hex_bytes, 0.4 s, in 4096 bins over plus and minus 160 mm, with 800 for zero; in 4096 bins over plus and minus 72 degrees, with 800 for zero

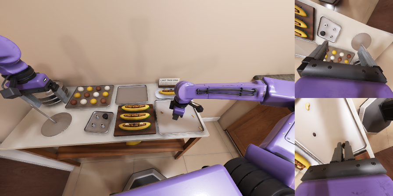R 163 501 304, 1 100 0, -30 0 -95, 11. L -407 324 270, 0 100 0, -98 0 -22, 94. Base. Camera 590, 0 74 67, 100 0 0

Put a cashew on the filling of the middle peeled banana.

2798CF8077FC800714E49800800800800800800000800800800
